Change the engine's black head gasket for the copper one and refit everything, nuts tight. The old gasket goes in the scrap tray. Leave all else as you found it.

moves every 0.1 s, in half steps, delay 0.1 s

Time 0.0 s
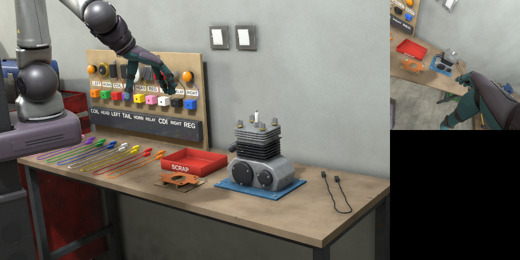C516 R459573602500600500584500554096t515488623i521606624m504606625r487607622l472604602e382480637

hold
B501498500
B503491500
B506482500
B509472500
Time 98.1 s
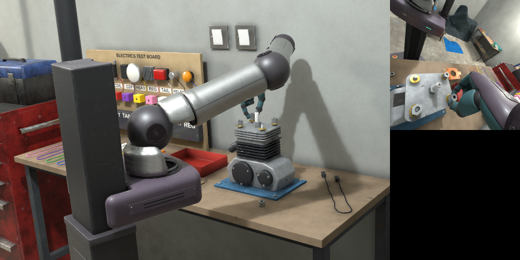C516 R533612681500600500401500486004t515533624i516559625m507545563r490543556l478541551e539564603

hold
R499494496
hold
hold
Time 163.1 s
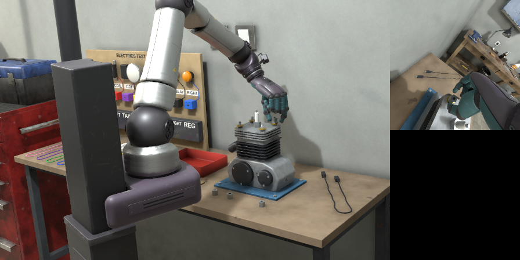C516 R549613666501600501570500429015t515526624i515568625m506543574r490540566l478539559e480519621

Rt500504500i500495500
R497500497499516502500t500503500i501495500
R497500497501488502500t500503500i500495500
R499500496500448500500t500503500i500497500
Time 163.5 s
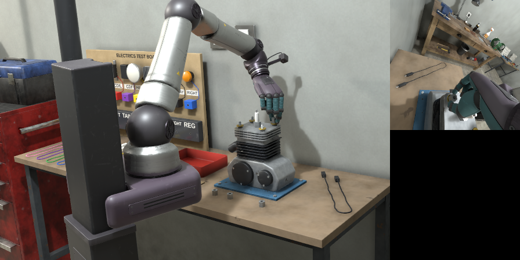C516 R549613667500600500534500406008t515530624i515563625m506543574r490540566l478539559e484526629

R499498498500408500500t500501499i500498499
R499498496500376500500t501508498i502491497m500500498r500500498l501501499
R499498496500362500500t501515495i503484494m500500497r500500497l501501497
R499498496500356500500t501519494i503482493m500500497
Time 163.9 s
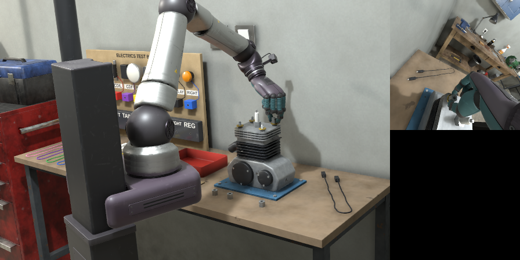C516 R549613667500600500567500426006t516531624i516560625m506544574r490540566l479539559e480520623

R499498498500356500500m500500497r500500497l501500497
R497498497500358500500t501519494m500500497r500500497
R497498497502362499500m500500497r500500497l500500498
R497498497502378499500m500500497r500500497l500500498
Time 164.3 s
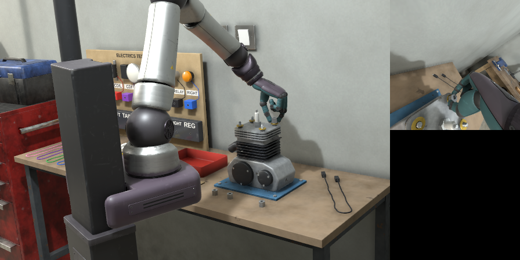C516 R549613667499600500600501495004t516532624i516559625m507544570r490540562l479539555e477511607

R499498496502396499500
R499498496501412498500i503482493m500500497r500501497l500501498
R499498496502418499500
R501498496502420499500t501517494m500500497l500501498e584510420
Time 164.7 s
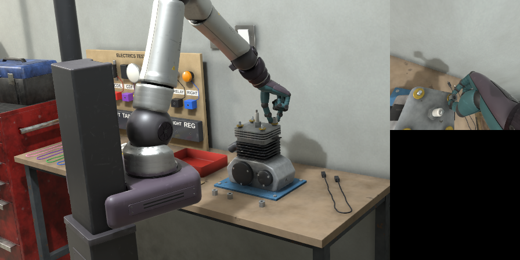C516 R549613667499600499584501554004t516533624i516560625m507544567r490540559l479540553e483508595

R501498496502418499500m500500497r499501498l500501499e594520417
R501498496502418499500
R499500496502404501500
R501498498503386503500m500501499r500502499e654588393
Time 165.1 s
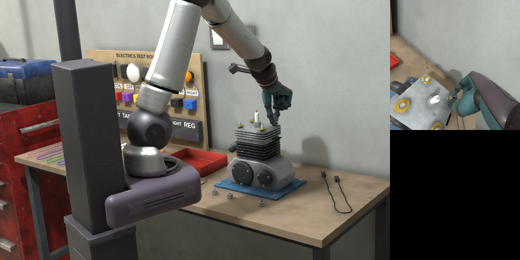C516 R549613667501600499553501585004t515533624i516560625m507544563r490541556l478541551e496510583

R501496498503368503500
R501496498503360503500
R501496498505356503500
R501496498503356503500
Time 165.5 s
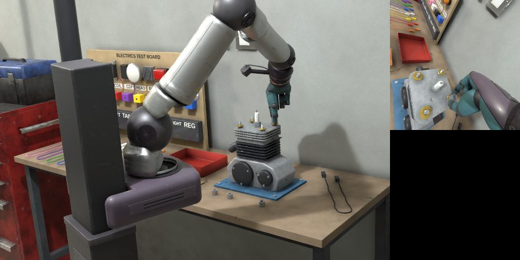C516 R548613667501600498491502600004t515533624i516559625m507545562r490543556l478541551e519525568

R501496498503356503500
R501496498501356502500
R501498498501356502500
R501498498501356502500
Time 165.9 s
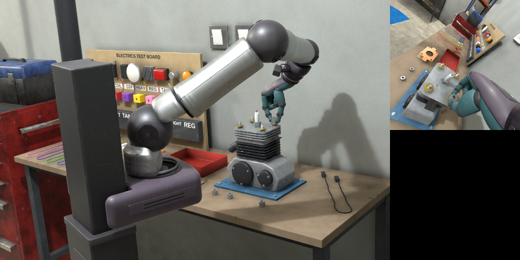C516 R549613667501600500423501564004t516533624i516559625m507545562r490543556l478541551e535544574

R499498498499386502500
R499498498499430502500
hold
hold
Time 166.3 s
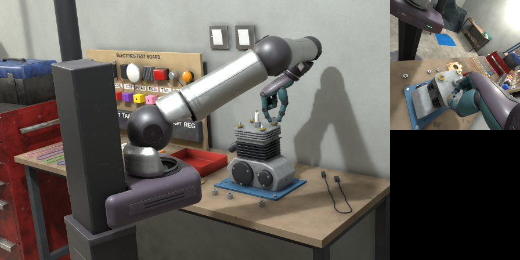C516 R549613667500600500400500503004t516533624i516560625m507545562r490543556l478541551e539553591

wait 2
Rt500511496i502488496
Rt500503499i501497499
R499498498500506500500t500498500i500501500
R499498498500518500500t500496500i500503500
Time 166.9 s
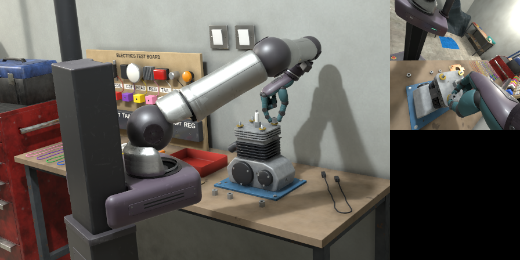C516 R549613667500600500400500499005t516533624i516560625m507545562r490543556l478541551e539554592

R499498498500554500500t500495500i500505500m500500501r500499501l500500501
R499498498500592500500t499495500i499506500m500499505r500498504e497464412
R499498496500622500500m500499506r500499503l501498505
R499496496502638499500m500500506r500499506l500499503
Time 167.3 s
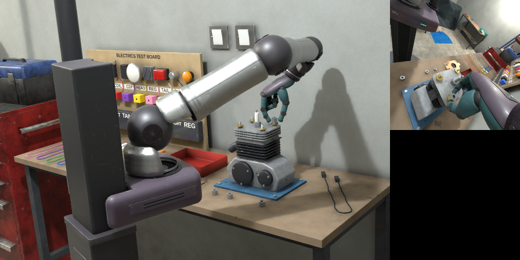C516 R549613667500600499402500521013t516528624i516566625m507545564r490542557l478541552e538552586

R499496496502644499500m500500502r500499505l501497504
R499498496502644499500m499500502r500500504l501498503
R499500496502644499500m499500502r500500502l501499503
R499500496502644499500m500501503r500500502
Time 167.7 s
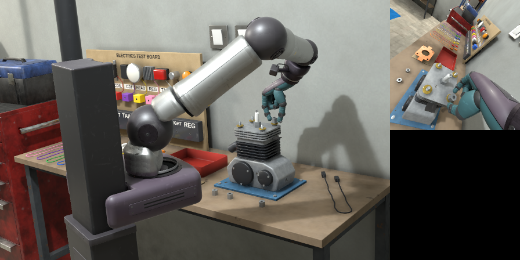C516 R549612667500600499444501583015t515526624i515568625m507544569r490541563l479538557e531538569

R499500496502638499500m500500502
R499500496502632499500m500500502l500501501
R499498496501618498500m500500502r500500501
R501496498501604498500m500500502e360430597
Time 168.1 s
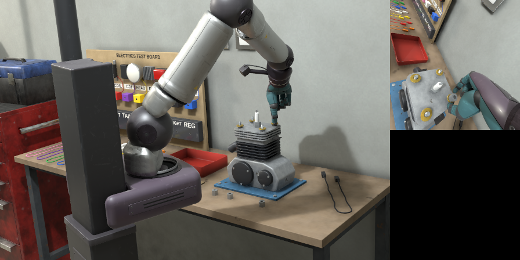C516 R549613667499600499516502599016t515526624i515569625m506544572r490541565l479539559e511518572

R501492498501592498500m500500502e379454590
R501492498501586498500e397470581
R499492498501582498500e410482576
R499494498501582498500e421490570
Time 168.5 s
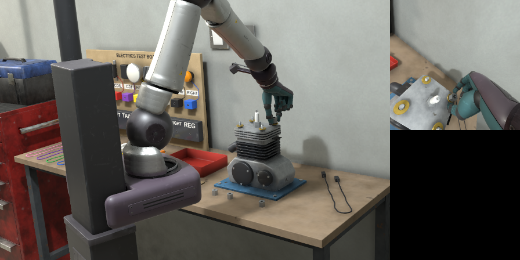C516 R549613667499600499565501576015t515526624i515569625m506544574r490541566l479539559e492509586

R499494498499582498500
R501494498499594496500
R501496498499612496500
R501496498499630496500
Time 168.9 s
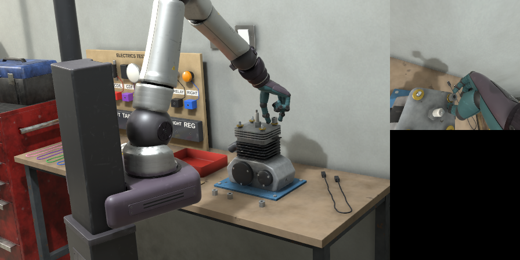C516 R549613667498600500592501540015t515526624i515569625m506544574r490541566l479539559e481508597

R499496498499640496500
R497496497498644499500e508552601
R497498497498644499500
R495500497498644501500
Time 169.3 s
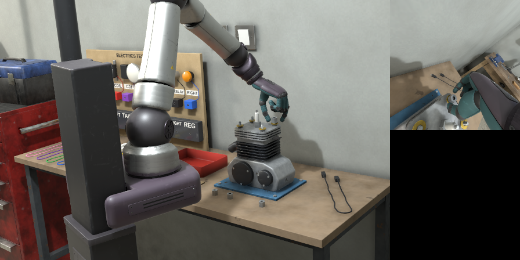C516 R549612667500600501595500469015t515526624i515569625m506544574r490541566l479539559e477513612

R495500497498644501500
R493500498499616502500t500503500i500495500
R495500497499574502500
R497500497499530502500t499503500i500495500
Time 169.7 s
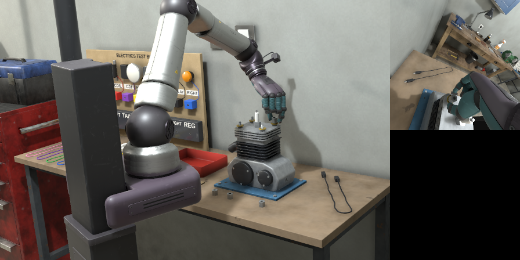C516 R549612667501600500547500412014t515526624i515568625m506544574r490541566l479539559e483524627

R497500497501502502500t500503500i501495500
R497500497500466500500
R499500498500424500500t500503500
R499498498500386500500t500503500
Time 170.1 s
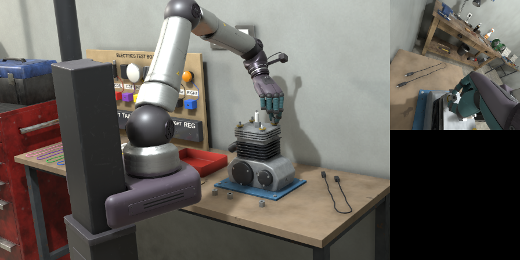C516 R549612667500600500538500408008t515530624i516561625m506544574r490541566l479539559e484526628

R499498496500366500500
R499498496500358500500t500504499i501494498
R497498497500356500500t500511497i502487496m500500497r500500497l500500498
R497498497500356500500t500518494i503480493
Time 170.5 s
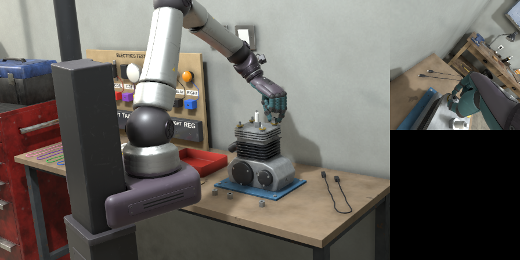C516 R549613667500600500586500450007t516531624i516561626m506544574r490541566l479539559e478516617

R497498497500358500500t501519494i503481493m500500497r500500497l501500497
R497498497502370499500i503481493m500500497r500500497
R497498497502388499500t501519494m500500497r500500497l501501498
R499498496502404499500t501517494m500500497r500500497l501501498
